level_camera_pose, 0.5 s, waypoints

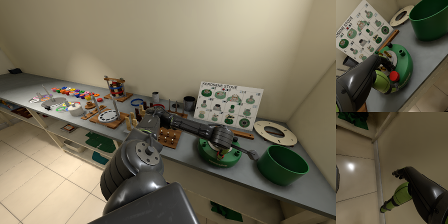R 317 926 -305, -1 97 -22, 88 12 46, 96, tips 15 -12 123, 21 106 124, 4 106 125, -13 107 122, -28 104 102. L 263 487 335, 1 100 0, -63 0 -77, 45, tips 15 -17 124, 24 -76 125, 7 -77 125, -10 -40 66, -22 -39 60. Base. Head 66 35. Camera 1437, 0 57 82, 100 0 0
R579731174499597478588512546096t500500500i500500500m500500500r500500500l500500500 L566622334501600500437500423045t500500500i500500500m500500500r500500500l500500500 B500500500 E500500

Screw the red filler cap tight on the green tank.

L566622334501600500437500423034t500494500i500504500m500506500
